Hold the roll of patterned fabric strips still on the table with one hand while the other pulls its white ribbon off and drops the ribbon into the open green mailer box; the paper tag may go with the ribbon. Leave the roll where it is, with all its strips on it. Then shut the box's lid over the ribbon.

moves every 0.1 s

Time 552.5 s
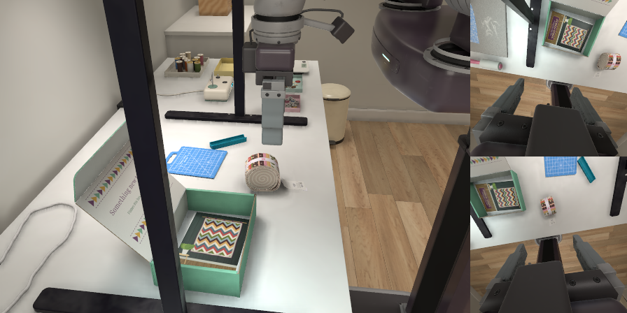C532 R523567460501600500514500599094e562453469 L513568380500600500513500599094e547451382

R501499500 L501499500
R501501500 L501501500
R501506500e500507500 L501506500e500507500
R501513500e501514500 L501513501e501514500
R501519501e501520500 L502519501e501520500
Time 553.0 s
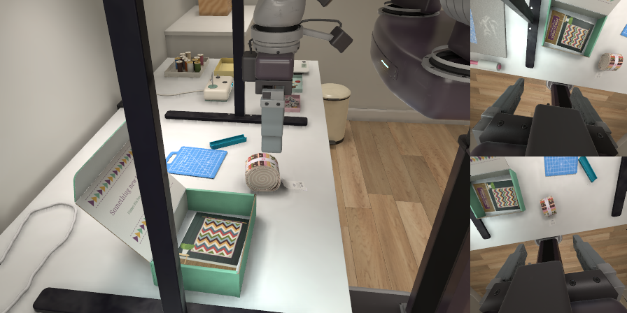C532 R523571460501600500514500599094e561456469 L513572380500600500513500599094e547454382

R501523501e499522500 L502523500e498522500
R501527500e496524499 L501527500e495525500
R501524500e498523499 L500524500e498523500
R501521500e501522500 L501521500e501522500
R502521500e501522500 L502521500e501522500
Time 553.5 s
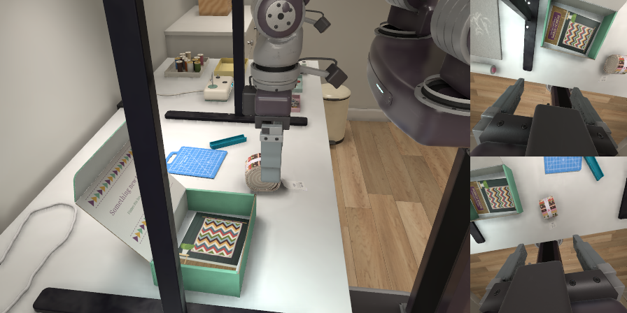C532 R522584460501600500514500599094e560468469 L513585380501600500513500599094e546466382

R502522500e500522500 L502521501e500522500
R501521501e500522500 L501521501e500522500
R500519501e501521500 L501519500e501521500
R501520500e501521500 L501520500e501521500
R501521500e500521500 L501520500e501521500
